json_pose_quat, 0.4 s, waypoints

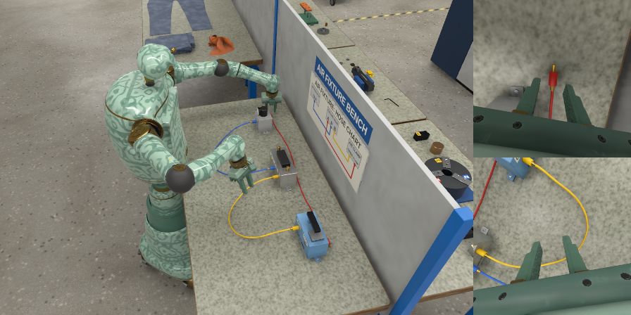R 437 -308 192, 26 -18 -95, -58 -81 0, 34. L 590 419 52, 0 14 -99, 100 3 0, 37. Base. Camera 419 -1280 1281, -2 73 -69, 100 -1 -3
{"right": {"position": [0.437, -0.308, 0.192], "rotation": [0.048, 0.939, -0.303, 0.153], "gripper": 0.034}, "left": {"position": [0.590, 0.419, 0.052], "rotation": [0.049, -0.696, -0.715, -0.048], "gripper": 0.037}, "base": [0.000, 0.000, 0.000]}

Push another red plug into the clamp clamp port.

{"left": {"position": [0.592, 0.417, 0.035], "rotation": [0.049, -0.699, -0.711, -0.048]}}
